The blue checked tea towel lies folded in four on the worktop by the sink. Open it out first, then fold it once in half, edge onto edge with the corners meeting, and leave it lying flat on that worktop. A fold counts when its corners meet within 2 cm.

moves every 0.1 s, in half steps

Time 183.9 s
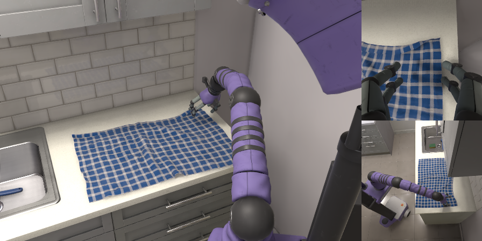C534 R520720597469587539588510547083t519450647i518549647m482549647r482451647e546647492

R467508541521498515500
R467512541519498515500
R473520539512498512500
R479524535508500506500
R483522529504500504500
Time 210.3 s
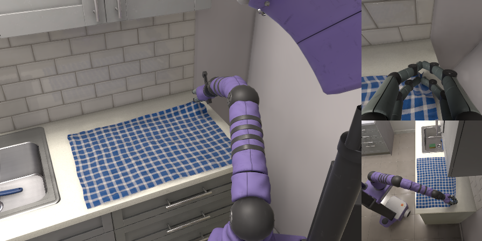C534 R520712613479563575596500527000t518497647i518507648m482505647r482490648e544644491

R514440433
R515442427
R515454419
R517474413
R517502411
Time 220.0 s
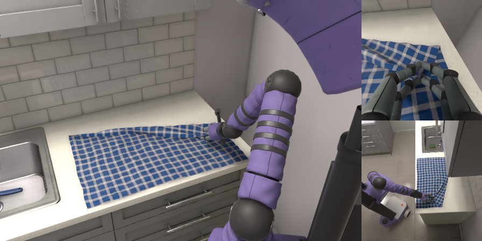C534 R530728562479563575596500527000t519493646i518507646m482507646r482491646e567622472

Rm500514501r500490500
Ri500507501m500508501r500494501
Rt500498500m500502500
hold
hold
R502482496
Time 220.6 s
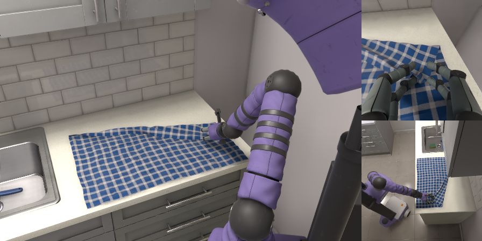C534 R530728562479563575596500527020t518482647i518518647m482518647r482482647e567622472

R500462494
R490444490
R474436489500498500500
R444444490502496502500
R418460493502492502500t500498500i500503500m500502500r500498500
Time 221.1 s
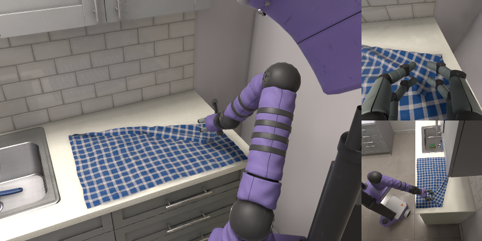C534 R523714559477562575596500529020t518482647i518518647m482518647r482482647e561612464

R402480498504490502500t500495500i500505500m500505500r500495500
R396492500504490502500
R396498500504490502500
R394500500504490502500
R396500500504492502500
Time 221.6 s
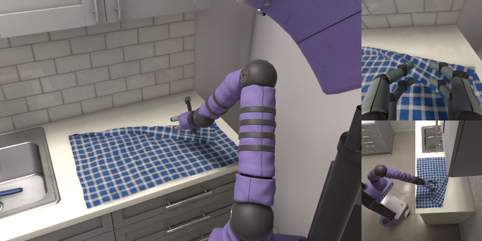C534 R495712559469559574592501538029t518477647i518523647m482523647r482477647e546612467

R396500500504492502500
R396498500504490502500
R396498500504490502500
R396498500504490502500
R396498500504490504500
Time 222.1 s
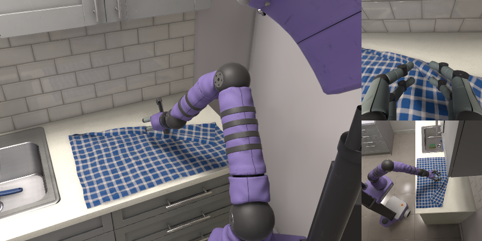C534 R465711559462556573589501546030t518477647i518523647m482523647r482477647e529616471

R398498500504490504500
R398498500504490502500
R396498500504490502500
R394498500504490502500
R396500498502490502500
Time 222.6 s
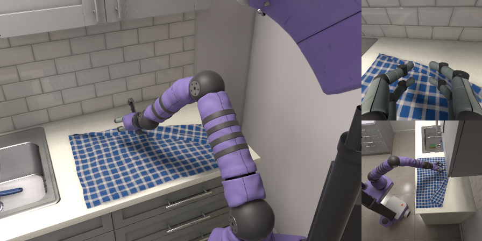C534 R436711559453553571584501554030t518477647i518523647m482523647r482477647e512623472

R396500498504492502500
R396502500504492504500
R396506502504490504500
R398514504504492502500
R400524504502494502500
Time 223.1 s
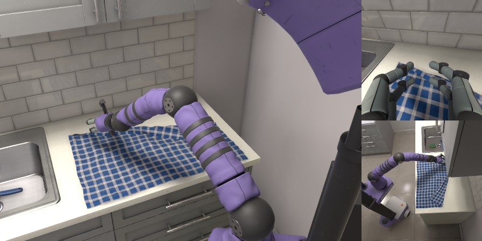C534 R407713559447549569579501561030t518477647i518523647m482523647r482477647e493635471

R400532506502496502500
R408536509502498500500
R422530505502498500500
R438524502502498502500
R452518506502498502500
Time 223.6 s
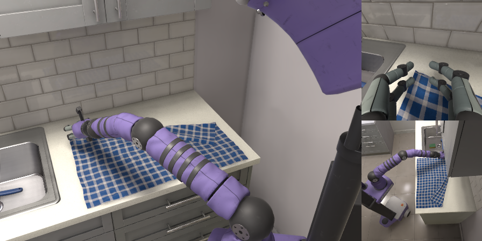C534 R384721561444548567577500564030t518477647i518523647m482523647r482477647e470658462

R458516504
R468510499
R488502500
R500498502
hold
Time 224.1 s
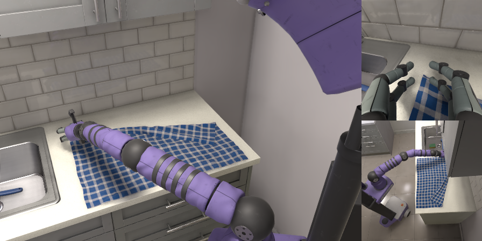C534 R377724561443548567577500564030t518477647i518523647m482523647r482477647e464671457

hold
hold
R502498502500498500500
R502498502
R504498502
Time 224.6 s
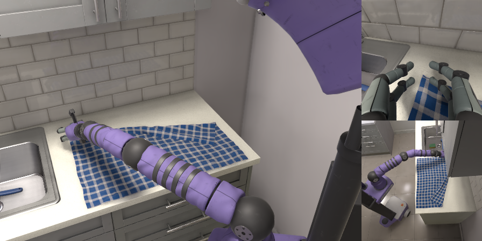C534 R377724561443548567576500565030t518477647i518523647m482523647r482477647e464670458

hold
hold
hold
R500508500500502498500
R500518500498502498500
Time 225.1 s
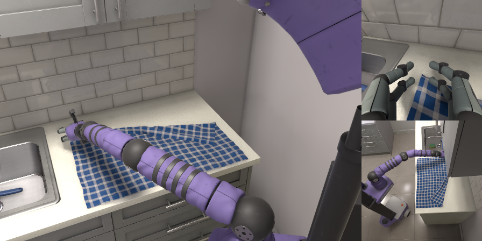C534 R377725561444549567577500564030t518477647i518523647m482523647r482477647e464671457

R498524502496500498500
R500522508496500498500
R498518508
R494512506500500498500
hold
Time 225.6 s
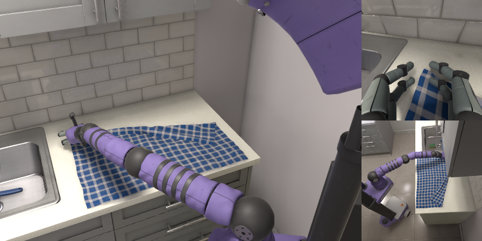C534 R377730562445551566577500564030t518477647i518523647m482523647r482477647e465680460

hold
R500498500
hold
hold
R500500500
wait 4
Rt500503500i500497500m500497500r500503500
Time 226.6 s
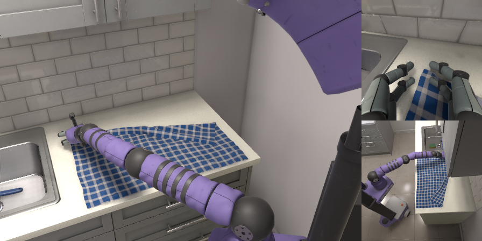C534 R376730563445551566577500564030t518477647i518523647m482523647r482477647e465681460

Rt500506500i500495500m500495500r500506500
Ri500495500
Rt500506500i500495500m500495500r500506500
R500500500t500506500i500495500m500495500r500506500
Rt500506500i500495500m500495500r500506500
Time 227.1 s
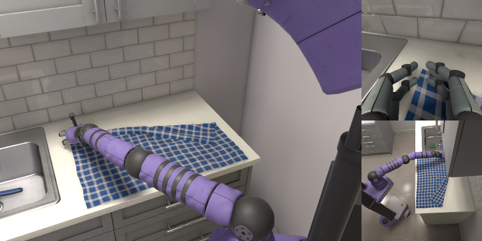C534 R376730563445551566577500564013t518486647i518516647m482516647r482485647e465682460

Rt500506500i500494500m500495500r500506500
Rt500506500i500494500m500495500r500506500
Rt500506500i500494500m500495500r500506500
Rt500506500i500494500m500494500r500507500
Rt500506500i500494500m500494500r500507500
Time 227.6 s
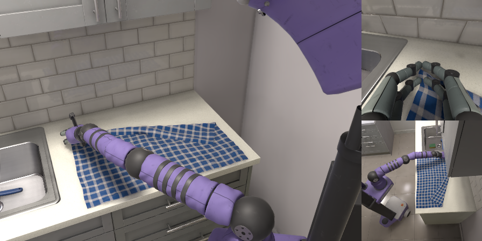C534 R376730563445551566577500564000t518495647i518508647m482510647r482493648e465682460

Rt500506499i500494499m500494499r500507499
Rt500505499i500492499m500494500r500507499
Rm500494500
Rm500494499
Rt500506497i500492496m500494497r500507497
Rt500511495i500485493m500488494r500514493
Rt500516492i500478489m500481490r500521489
R502494498t500518490i500474486m500477487r500525486
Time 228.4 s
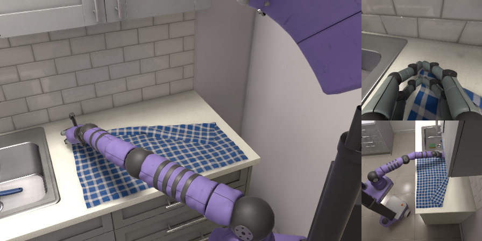C534 R376730563445551566577500564000t518496648i518507649m482506648r482496648e465681460

R502482494t500518491
R502470490t500517491
R504464488r500524486
R506464488
R505466486
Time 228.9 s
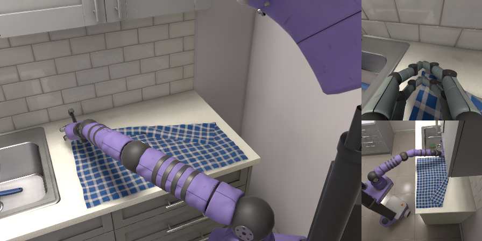C534 R377723560445551566577500564000t518497648i518507648m482506647r482496648e463671456

R504474488t500498499i500498498m500498499r500499498
R502486494m500499499
Rt500498499i500499498m500499499r500499499
Rt500503498i500495498m500496498r500504498
Rt500505498i500493497m500493497r500507497
Rt500505498i500492497r500508497
Rt500504498i500493497r500507497
hold
R500500500i500494497m500494497r500506497
Rt500503498
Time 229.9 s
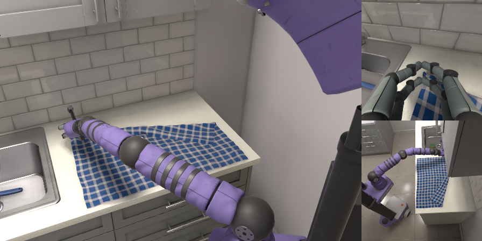C534 R378719559445551566577500564000t518494647i518507647m482506647r482494647e463666454

Rm500495497
hold
Ri500495498m500495498r500505498
R500502502t500498499i500500499m500500499r500500499
R502508504498500502500t500488500i500511500m500511500r500489500
R502512506496500502500t500481500i500519500m500519500r500481500
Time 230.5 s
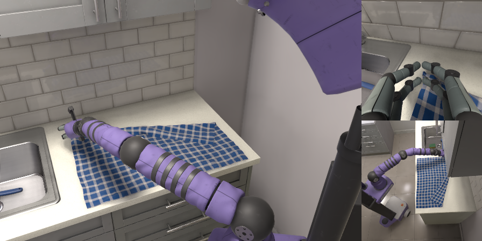C534 R378721559444551566577501564007t518487646i518511646m482511646r482489646e463667455

R502510508496500502500m500518501
R502512506496500502500
R502510506496500502500m500504500
R504510506496500502500i500501500r500499500
R504510506t500501501
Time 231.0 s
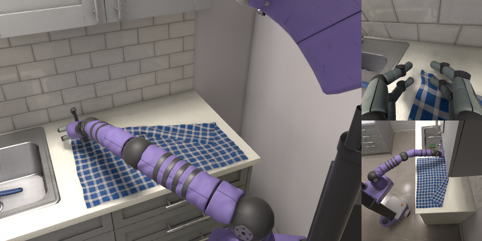C534 R379724561444552564577505564035t518474646i518525647m482525647r482475647e464670458

hold
R500502500t500501500
Rt500501500i500499500m500499500r500501500
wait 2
R506506500496500496500
R514514501494500492500
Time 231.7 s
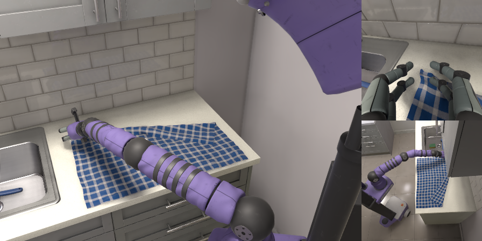C534 R379725561444554563577505564032t518476647i518524647m482524646r482476647e465671459

R518518503492500490500
R518518505492500490500
R510516508
R500512510
hold
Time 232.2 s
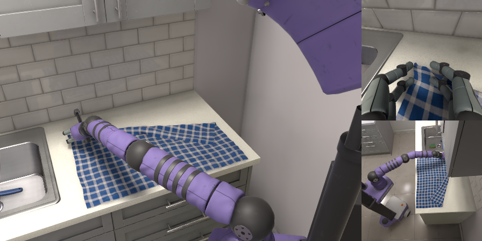C534 R382730563448560560577503564032t518476647i518524647m482524646r482476647e466676461

R500502502
hold
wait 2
R498502500
hold
R500504500m500501501
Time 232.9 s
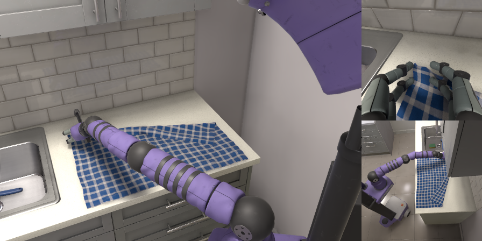C534 R382730563447560560577503564032t518476647i518524647m482524646r482476647e467677462

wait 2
Rt500505500i500495500m500495500r500505500
hold
Rt500505500i500495500m500495500r500505500
Rt500505500i500495500m500495500r500506500
Rt500505500i500495500m500495500r500505500
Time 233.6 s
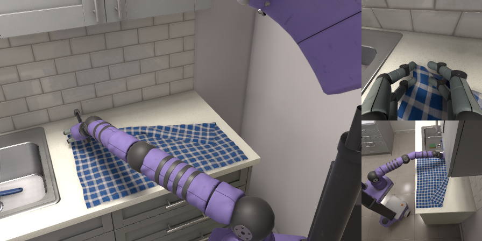C534 R382730563448560560577503564020t518482647i518519647m482521647r482481647e467677462

Rt500505500i500495500m500494500r500506500
Rt500505500i500495500m500494500r500506500
Rt500505500i500495500m500494500r500506500
Rt500505500i500494500m500493500r500506500
Rt500505500i500494500m500493499r500506500
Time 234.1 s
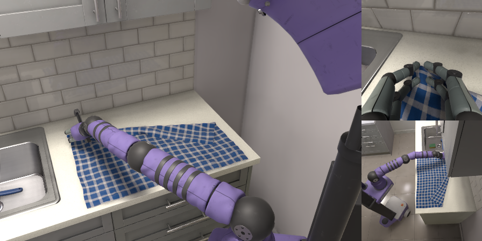C534 R382730563448560560577503564005t518490647i518511647m482515648r482490647e467677462

Rt500505500i500494500m500493499r500506500
Rt500505500i500494500m500493499r500506500
R500506500t500506500i500494500m500493499r500507499
Rt500506499i500493499m500493499r500507498
Rt500504499i500495498m500497499r500504498
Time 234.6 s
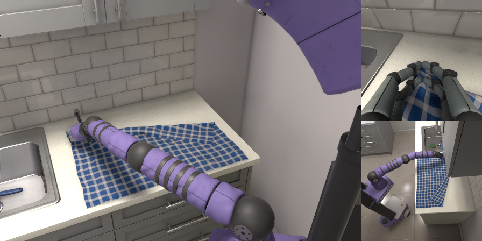C534 R382730563447560560577503564000t518495648i518507649m482511648r482493648e467677462

R500506500500500498500t500507496i500489495m500491496r500511495
Rt500512494i500482491m500484493r500518492
Rt500516491i500476487m500477489r500525487
Rt500516492i500475487m500477489
Rt500516492r500524487
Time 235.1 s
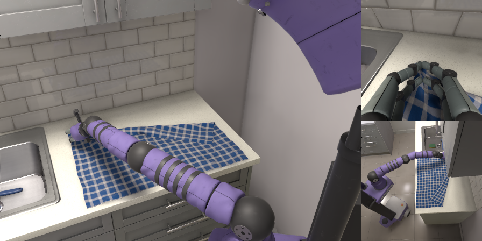C534 R382730563448560560577503564000t518496647i518506648m482510647r482495648e467677462

R500500500t500516492
R502492498
R504486494
R504474490
R503464486
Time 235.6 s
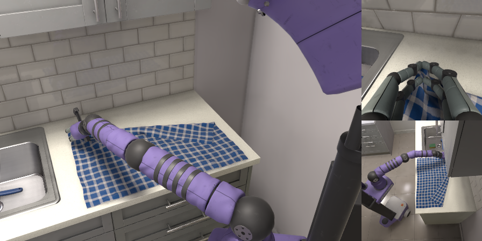C534 R382727562448560560577503564000t518496647i518506648m482509647r482495648e465672460

R505462486
R504466488
R504478492
R502490498
R500496500
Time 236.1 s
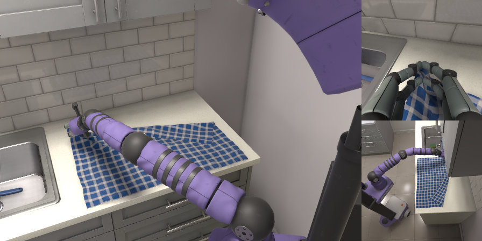C534 R383720559448560560577503564000t518496647i518506648m482509647r482495648e464664456

hold
hold
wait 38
R505484484
R513466468
R518452449
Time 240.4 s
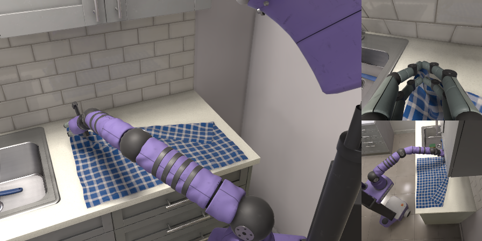C534 R384716556448560560577503564000t518496647i518506648m482509647r482495648e464657453

R522448441
R524440435
R525436431
R527440429
R529448425
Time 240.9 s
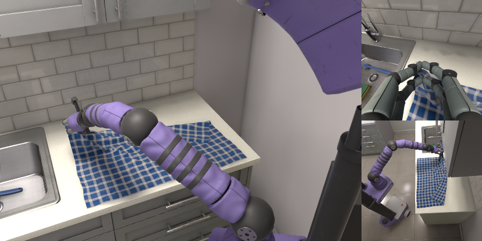C534 R391700538448560560577503564000t518496647i518506648m482509647r482495648e470631438

R531460419
R533472415
R535490413
R535510413
R533528417
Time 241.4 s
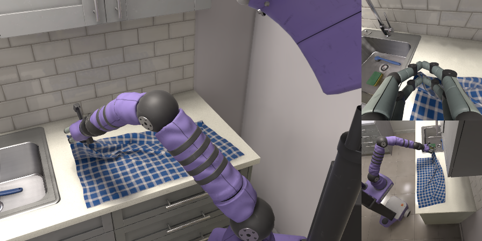C534 R400695514448560560577503564000t518496647i518506648m482509647r482495648e483612428

R531540419
R527552423
R525560427
R523562431
R526560433
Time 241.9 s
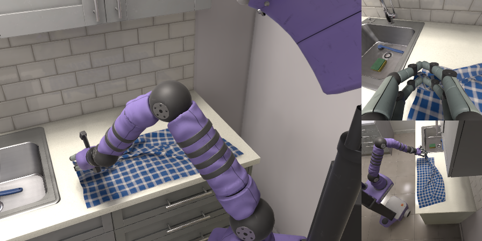C534 R407709493448560561577502564000t518496647i518506648m482509647r482495648e488608431

R522556439
R516552451
R513544466
R509532478
R506518488
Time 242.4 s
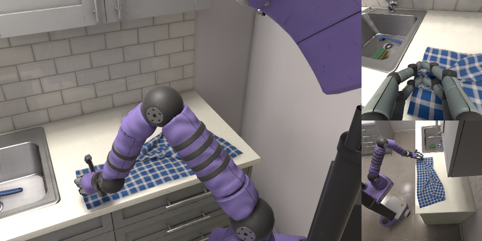C534 R412722481448560560577503564000t518496647i518506648m482509647r482495648e484612431

hold
hold
hold
hold
hold
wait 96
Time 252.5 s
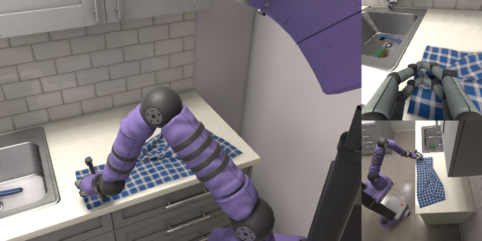C534 R412723480448560560577503564000t518496647i518506648m482509647r482495648e483612431

R504500494508500508500
R508502490519500515500
R510504488523500519500
R507504486521500521500
R507504486521500519500
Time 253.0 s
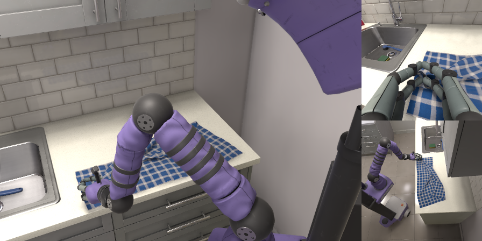C534 R414723478440541569577504564000t518496647i518506648m482509647r482495648e478617432

R509506486523500519500
R509506486523500519500
R508508488523500519500
R508510488523500519500
R508510488521500519500
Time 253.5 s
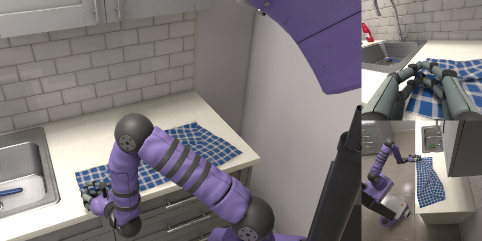C534 R416725474435515575576503565000t518496647i518506648m482509647r482495648e466631431

R508510488521500517500
R508510490519500515500
R506506494512500510500
R502502498
hold
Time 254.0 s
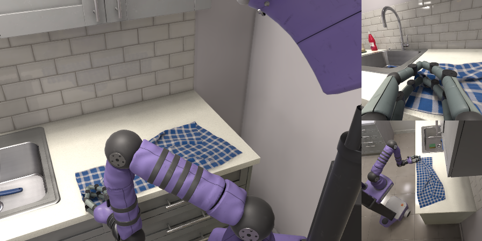C534 R417726472434500575575503566000t518496647i518506648m482509647r482495648e459643429

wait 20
Rt500510494i500482490m500483492r500517490
Rt500497498i500497496m500497497r500501496
Rt500486499i500511498m500509499r500488498
Rt500485500i500514499m500512500r500485499
Ri500513501m500513501r500485501
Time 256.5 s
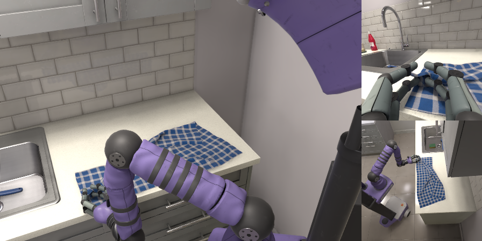C534 R417726472434500575575503566017t518483647i518515646m482517646r482484646e459643429

Rm500506501r500492501
Rt500499500r500498500
hold
hold
R510496490
R519492479
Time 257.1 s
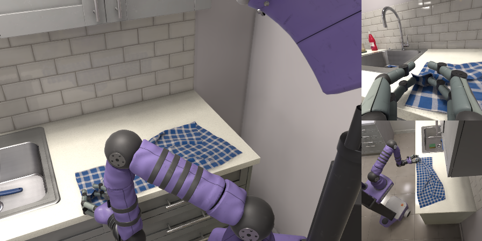C534 R418726471434500575575503566024t518480647i518520647m482520647r482480646e459642429

R527488469
R533484465
R535476469494500496500
R529468475488500490500
R523462485483502485500
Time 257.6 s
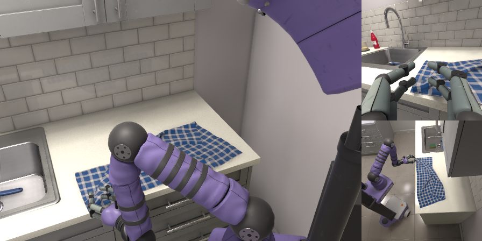C534 R427719463434508575575503565024t518480647i518520647m482520647r482480646e463634426

R518464493479502481500
R514462499475500479500
R512462502475500479500
R512460502475500479500
R510462504475498479500
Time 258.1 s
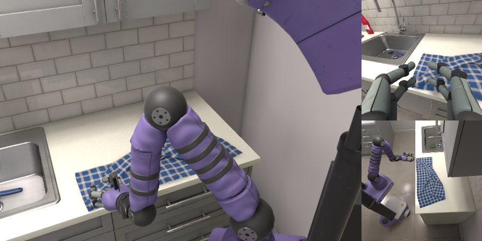C534 R430710463439537570576503565024t518480647i518520647m482520647r482480646e486608424

R510462504475498479500
R510466502479500481500
R506480500488500488500
R500494500494500496500
hold
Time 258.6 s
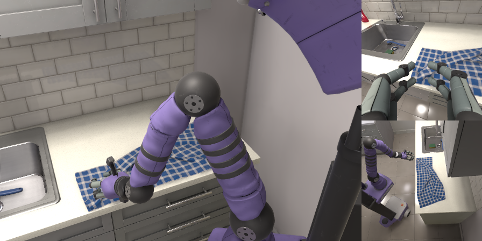C534 R432705463444553564576503565024t518480647i518520647m482520647r482480646e504597420

R500500500
R504500502t500497500i500503500m500502500r500497500
R515500515498496494500t500492500i500509500m500508500r500492500
R527500533496490488500t500487500i500513500m500512500r500488500
R544500550493486484500t500490500r500490500
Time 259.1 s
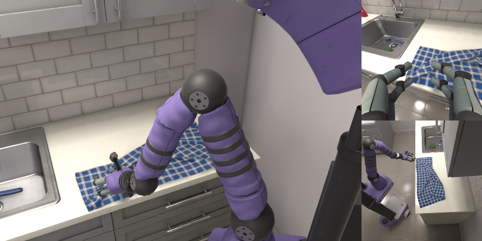C534 R436705468444557560573500568043t518470647i518529647m482529647r482471646e507596421

R552502560493482480500
R559502568491480478500m500503500
R563502572489478476500
R561502568491480478500
R554502560493482480500
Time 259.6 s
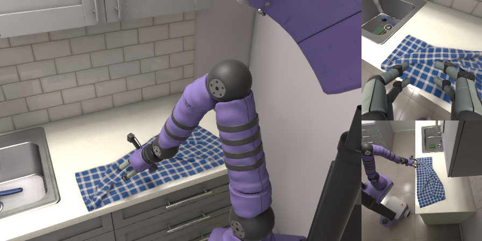C534 R452706486447572545558493581050t518467647i518533647m482533647r482467646e521593426

R546502552493484480500
R540502549493486484500
R536502543495488486500
R536500541496490488500
R540500547495488486500
